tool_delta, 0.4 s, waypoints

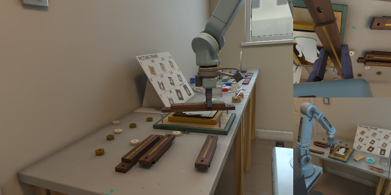R 194 198 791, 0 100 -1, -15 -1 -99, 29. Base. Camera 304, -1 20 98, 100 7 0

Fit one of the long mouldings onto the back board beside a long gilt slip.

R515468506500500536471 B500500500
